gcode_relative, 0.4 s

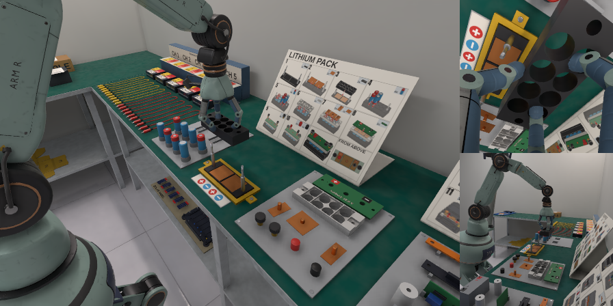R 448 68 128, 0 0 -100, 100 -1 0, 53, tips 0 -22 146, 35 20 146, -36 20 146. Base. Camera 73 -491 490, 48 67 -57, 79 -62 -5

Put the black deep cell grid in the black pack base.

G91 G1 X-41.3 Y-60.6 Z1.5 A0.0 B0.0 C0.0 S38.2
